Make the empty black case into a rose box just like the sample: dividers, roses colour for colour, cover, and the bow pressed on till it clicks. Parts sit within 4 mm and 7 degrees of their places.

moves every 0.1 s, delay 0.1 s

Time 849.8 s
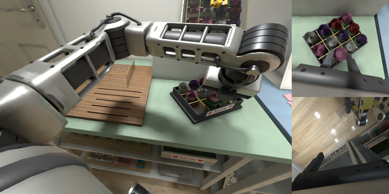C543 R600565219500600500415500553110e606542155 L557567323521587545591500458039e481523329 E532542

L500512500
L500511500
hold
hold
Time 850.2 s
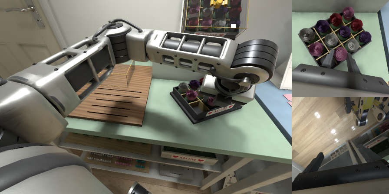C543 R600565219500600500415500553110e606542155 L557572323521587545591500458039e481526330 E532542

L500502500500500500515
hold
hold
hold
hold
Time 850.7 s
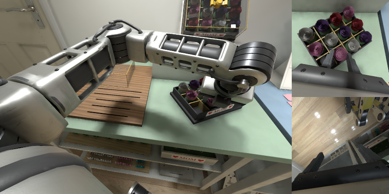C543 R600565219500600500415500553110e606542155 L557572323521586546591500458051e481526330 E532542

hold
L500497500
L500489500
L500480501
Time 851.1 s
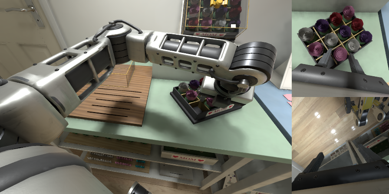C543 R600565219500600500415500553110e606542155 L557572323521587545591500458054e481526330 E532542

L495471502
L488465504
L475469508
L463477511
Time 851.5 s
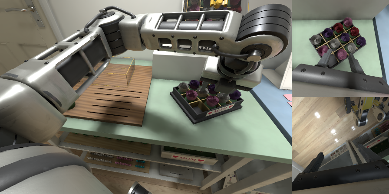C543 R600565219500600500415500553110e606542155 L553558324522586545591500458054e478521330 E532542

L454488514
L450496516
L449501516
L449503516
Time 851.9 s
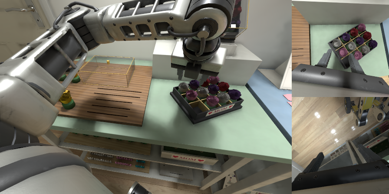C543 R600565219500600500415500553110e606542155 L533554330522586546591500457054e459519333 E532542

L448504516e442506494
L448504516e441507489
L449503515e442507483
L449504515500500501503
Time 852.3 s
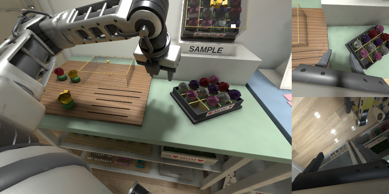C543 R600565219500600500415500553110e606542155 L510555337522586546591500458054e433523331 E532542

L448503516
L448503516
L449503516
L449503516
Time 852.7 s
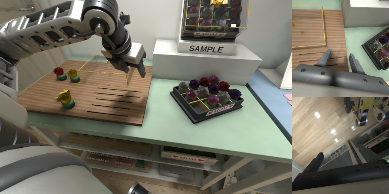C543 R600564219500600500415500553110e606541155 L487556344521586546590500457057e408526319 E532542

L448503516
L448503515
L449503515
L449503516500499500500
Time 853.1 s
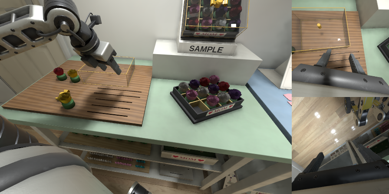C543 R600564219500600500415500553110e606541155 L464558351521587545590500457057e391530300 E532542

L448503516
Re500500501 L448503516e488506469
L448503516e492507475
L449503516
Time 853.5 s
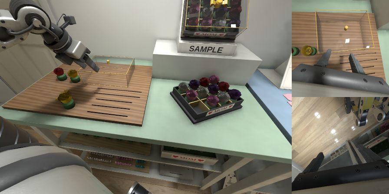C543 R600565219500600500415500553110e606542155 L441559358521586546591500458057e383532283 E532542

L449503516
L449504515
L449504515e499502494
L450503515e500504499
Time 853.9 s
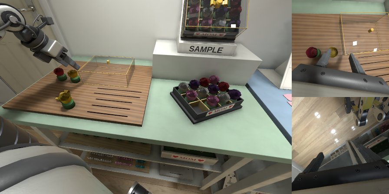C543 R600565219500600500415500553110e606542155 L419561364521587545591500458057e381533276 E532542

L455502514
L463502511
L474502508
L484501505
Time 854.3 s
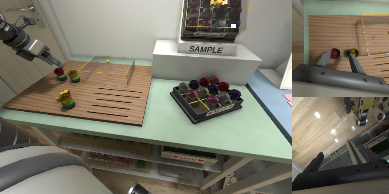C543 R600565219500600500415500553110e606542155 L400562370521587545591500458057e381534276 E532542

L493500503
hold
L500500500
hold
hold
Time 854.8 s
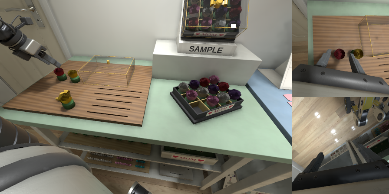C543 R600565219500600500415500553110e606542155 L398562371521587546591500458057e382533276 E532542

hold
L500504500500502500500
L500508500500505500500
L500512501500508500500
L500514501500510500500
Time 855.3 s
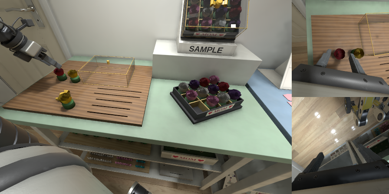C543 R600565219500600500415500553110e606542155 L398564371522587545589500455057e382533276 E532542

L501513500500510500500
L501511499500508500500
L500510500
L500509500
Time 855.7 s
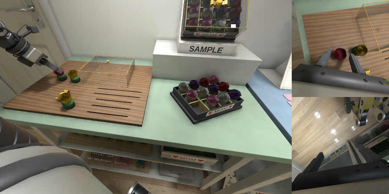C543 R600565219500600500415500553110e606542155 L398569371528587541582500443057e382534277 E532542

L500505500
hold
hold
L500501499500500500460
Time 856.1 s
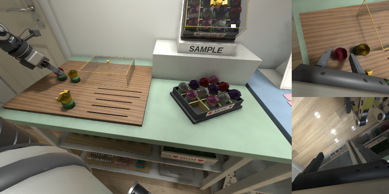C543 R600565219500600500415500553110e606542155 L398572371529587541582500442057e382534277 E532542

L500501499500500500460
L500500500500500500460
L500500500500500500490
L500500500500500500490
L500500500500500500490
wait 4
L500492500e501504504
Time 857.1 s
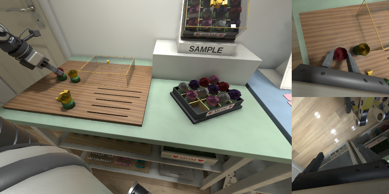C543 R600565219500600500415500553110e606542155 L398572371529587541582500442039e382534277 E532542

L500482500
L503470499
L509463497
L520464493
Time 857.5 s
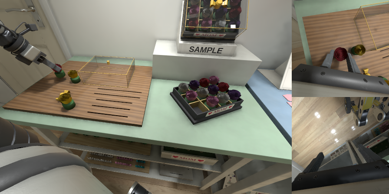C543 R600565219500600500415500553110e606542155 L398565371529586541582500442039e382535278 E532542

L531470489500499500500
L540478486499498500500
L545486484499498499500e501502503
L548492483500499499500
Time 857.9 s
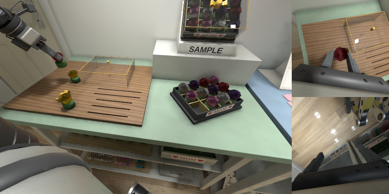C543 R600565219500600500415500553110e606542155 L411551366527587541583501444039e382533279 E532542

L548495483500499500500
L549497483500498500500
L549499483500498499500
L548500482
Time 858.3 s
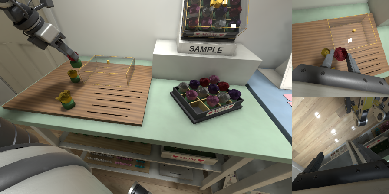C543 R600565219500600500415500553110e606542155 L432548359526587542584501446039e383532281 E532542

L548501482499499499500
L549501483500498500500
L549502483500498500500
L548502483500498500500
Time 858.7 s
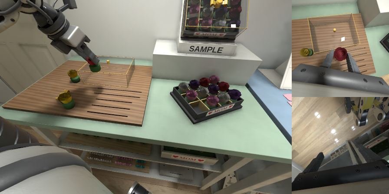C543 R600565219500600500415500553110e606542155 L454548351526587543586500448039e386530289 E532542

L548502483
L548503482499498499500
L548503482e534493540
L549503483500498500500e540490541
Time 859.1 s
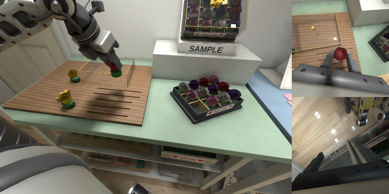C543 R600565219500600500415500553110e606542155 L475549343524587543587500451039e396528306 E532542

L549503483500498500500e546489539
L548503482500498500500
L548503483
L548503483500498500500
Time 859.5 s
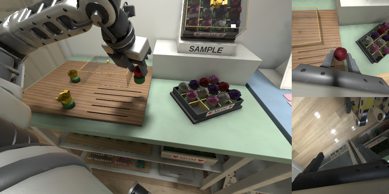C543 R600565219500600500415500553110e606542155 L496551336523587544588500453039e416524324 E532542

L548503482
L549503482500498499500
L548503483e557490507
L548503483500499500500e553482501
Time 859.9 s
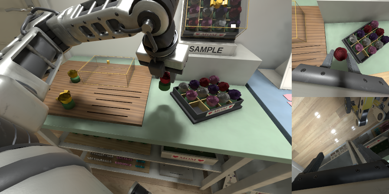C543 R600565219500600500415500553110e606542155 L518552328522587545590500456039e442521333 E532542

L547503483500499500500e550484497
L541503485e545491494
L533502488500500499500
L523501491
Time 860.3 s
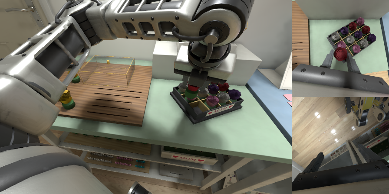C543 R600565219500600500415500553110e606542155 L538554321520587545591501458039e465515332 E532542

L515501494
hold
L502500500
L500500500
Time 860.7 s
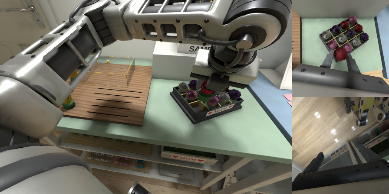C543 R600565219500600500415500553110e606542155 L545554319521587545591500458039e472515331 E532542

hold
hold
hold
L500509501
L500518501
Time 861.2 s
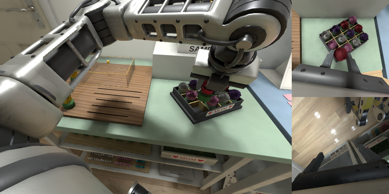C543 R600565219500600500415500553110e606542155 L545554319521587545591500458039e472515331 E532542

L500521501
L499521500
L499518499
L500515500
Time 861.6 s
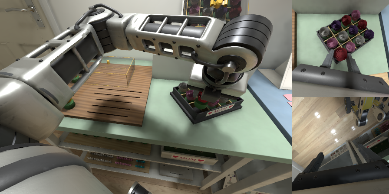C543 R600565219500600500415500553110e606542155 L545564319521587545591500458039e472519331 E532542

L500514500
L500514500
L500513500
L500510500
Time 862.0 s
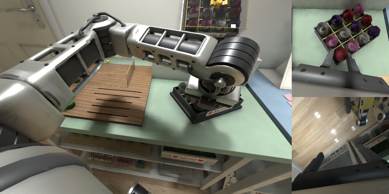C543 R600565219500600500415500553110e606542155 L545570319521587545591500458039e472523332 E532542

L500506500
L500502500
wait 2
L500501500500500500515
hold
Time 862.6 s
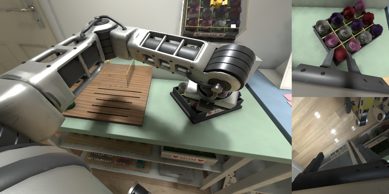C543 R600565219500600500415500553110e606542155 L545572319521587545591500458039e472524332 E532542

hold
hold
L500494500
L500485500
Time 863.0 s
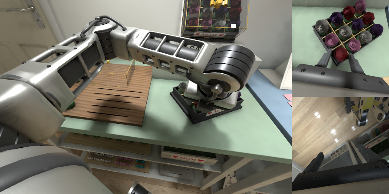C543 R600565219500600500415500553110e606542155 L545572319521587545591500458054e472524332 E532542

L497476501
L492470502
L481472506498501501497
L467480511497501502500
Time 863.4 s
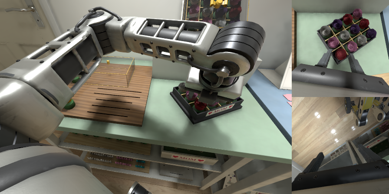C543 R600565219500600500415500553110e606542155 L544563319521587545591500458054e471520332 E532542

L457488517496501502500e451495504
L454494521496502502500
L453498525496502502495
L454499528495502503500
